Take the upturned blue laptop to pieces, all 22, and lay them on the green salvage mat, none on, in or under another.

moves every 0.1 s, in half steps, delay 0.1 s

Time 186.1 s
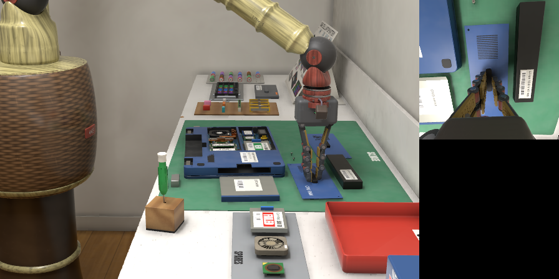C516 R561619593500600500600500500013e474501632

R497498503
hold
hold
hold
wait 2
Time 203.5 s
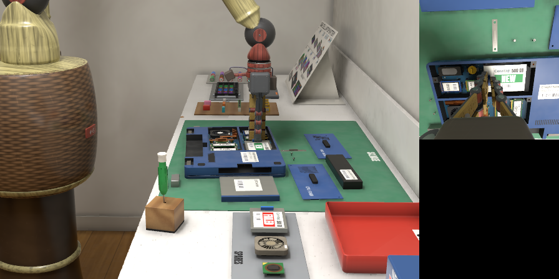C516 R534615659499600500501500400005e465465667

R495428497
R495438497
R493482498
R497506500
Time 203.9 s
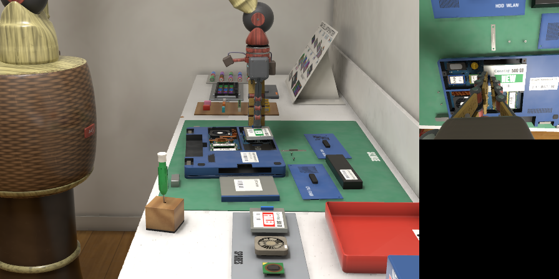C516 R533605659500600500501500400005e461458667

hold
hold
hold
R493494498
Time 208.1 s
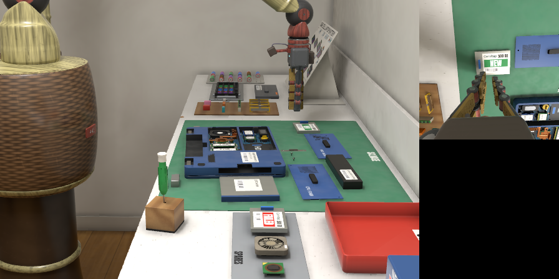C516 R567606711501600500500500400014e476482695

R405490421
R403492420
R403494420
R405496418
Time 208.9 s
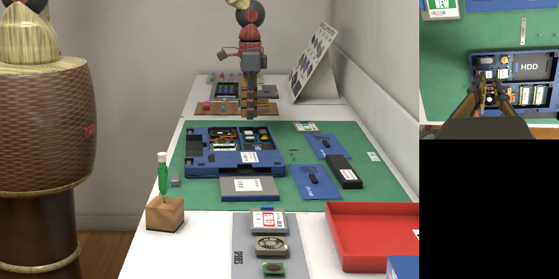C516 R528604678501600500500500400014e458455678

R420512432
R437518446
R454520463
R477512483
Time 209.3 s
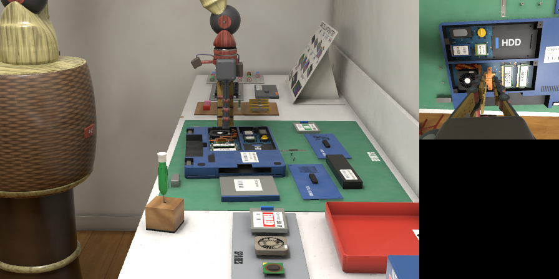C516 R511607664501600500501500400014e452451670

R492502494
R499496498
hold
hold
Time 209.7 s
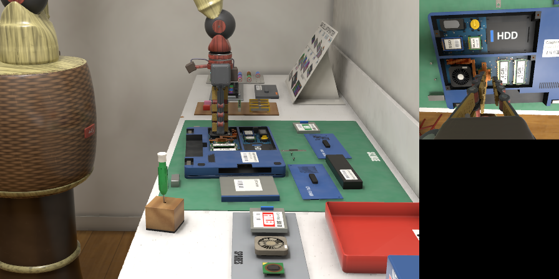C516 R508609662500600500501500400014e451451669

hold
R502498499
R503498497
hold
hold
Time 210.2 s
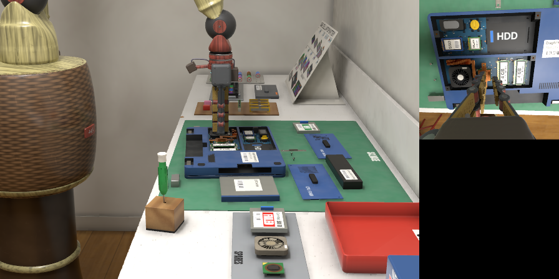C516 R509609662500600500501500400014e452451669

hold
R498510501
R501520502
R500524500
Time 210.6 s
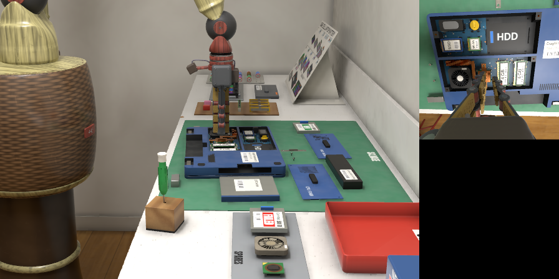C516 R509611662500600500501500400014e452452669

R502516499
R497510500
R497504500
hold
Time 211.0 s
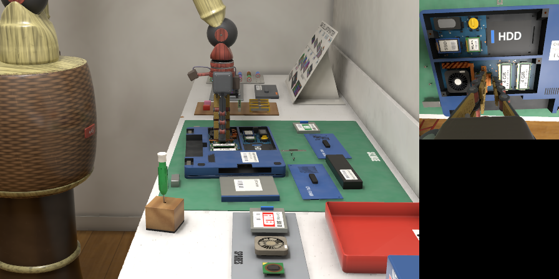C516 R509615662500600500501500400014e455455669

hold
R496500498500502500486
hold
R496500498500500500500
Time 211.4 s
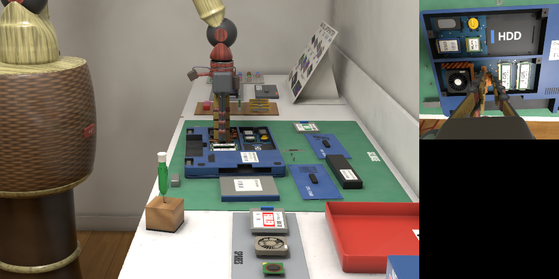C516 R509615662500600500500500400014e455455668

hold
R497500497
hold
hold
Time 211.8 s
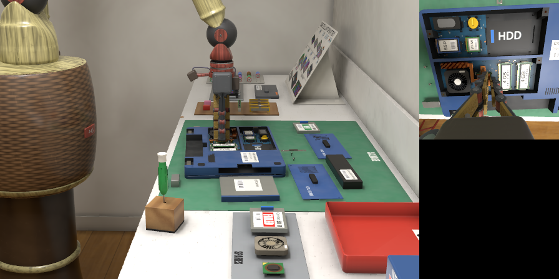C516 R509615662500600500501500400004e455455668

hold
hold
hold
R499496498
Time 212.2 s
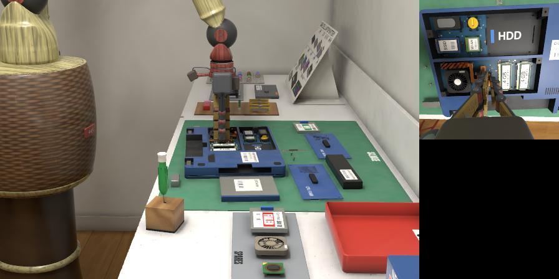C516 R509615662500600500501500400003e455455668

R499492498
R499486498
R497478500
R497476500
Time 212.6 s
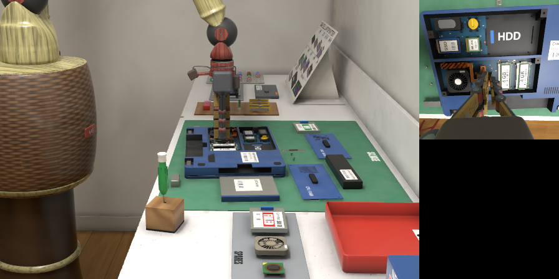C516 R509614662500600499501499400003e454455668

R497482500
hold
hold
hold
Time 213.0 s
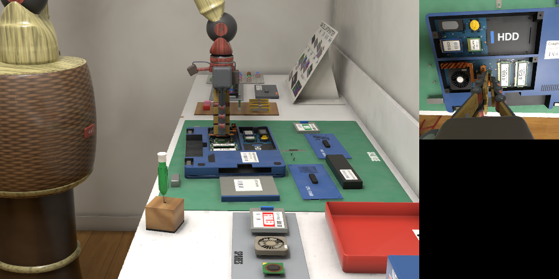C516 R509611662500600499501499400003e453453669

R497484497
R500470500
R515460514
R532464531
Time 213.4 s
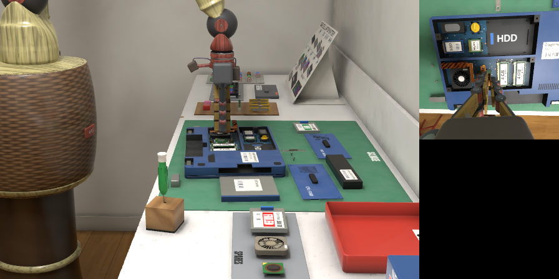C516 R510608663500600500501500400003e452451669

R556472546
R572480559
R579488566
R580492568
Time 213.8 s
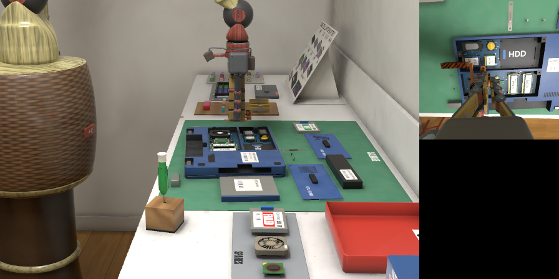C516 R523603673499600499501499400003e454452674

R580496568
R580500568
R579506566
R574514560
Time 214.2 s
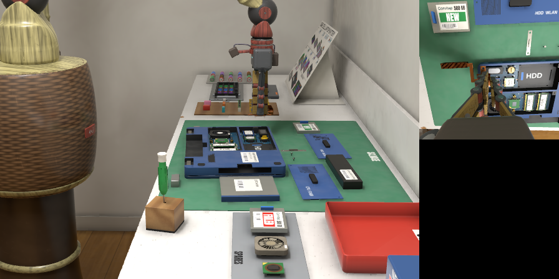C516 R540603688499600499500499400003e462460682

R560524551
R543534537
R521542518
R505542503
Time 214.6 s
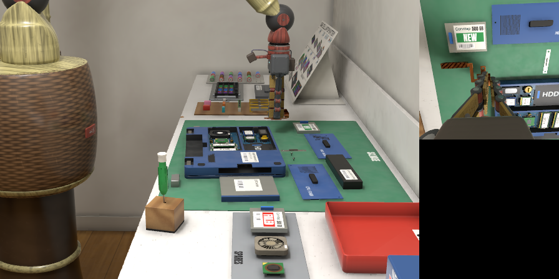C516 R552610698499600499501499400003e470472688

R495538497
R495528497502502499510
R499514498502502499504
R499504498
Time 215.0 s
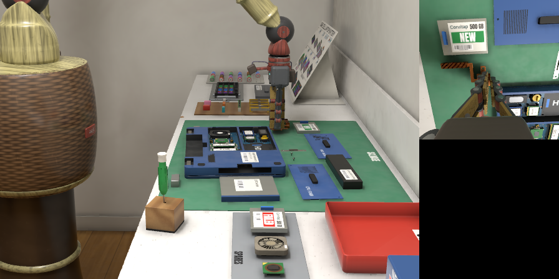C516 R552618698500600500500500400003e473478689

hold
R496498498
hold
hold
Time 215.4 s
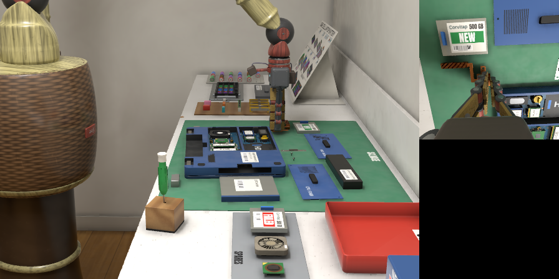C516 R553618698500600500500500400003e473478689

hold
hold
hold
R496484498
R496472498
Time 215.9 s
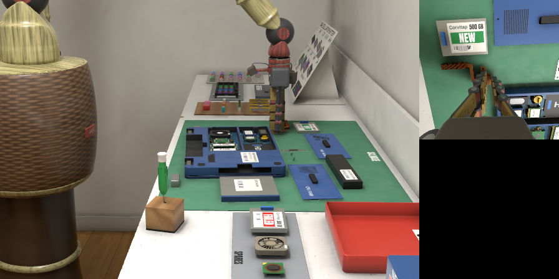C516 R553618698500600500500500400010e473479689

R499458498
R496452495500500500524
R480450475
R460454448
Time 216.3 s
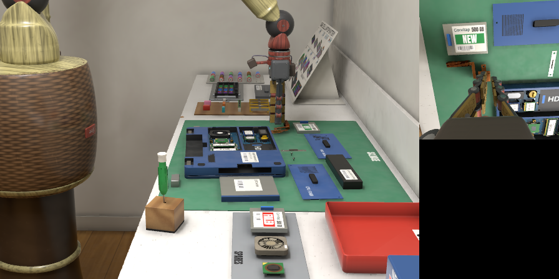C516 R552612698500600500500500400010e471474688

R444464427
R435474416
R430486410
R431490409
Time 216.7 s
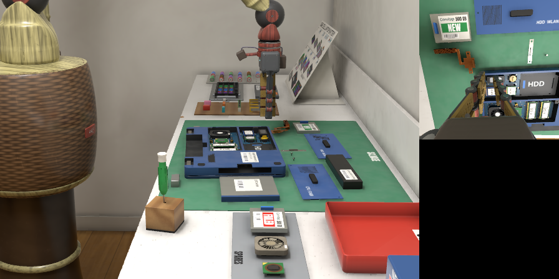C516 R542605684501600500500500400022e464462681

R430494407498498501500
R430496407
R429500406
R430504407
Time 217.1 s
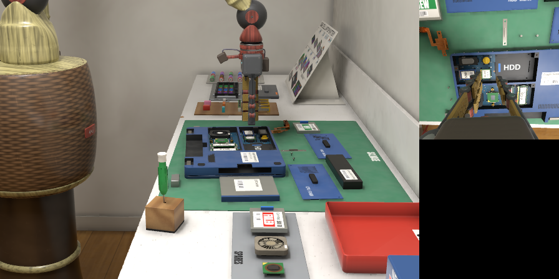C516 R528604665501600500501500400034e457455670

R432508413
R440512422
R455518439
R467520459
